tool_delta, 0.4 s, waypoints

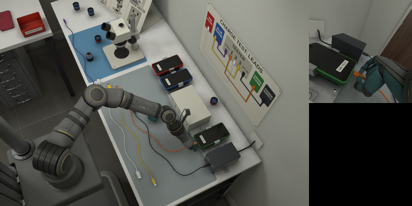R 176 1261 507, 39 91 13, 36 -2 -93, 2, tips 13 29 90, 15 49 93, 6 38 52. Base. Camera 1300, 0 87 50, 100 0 0

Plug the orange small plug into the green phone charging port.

R508497501501500499498t506527478i507472473m500500500 B500500500
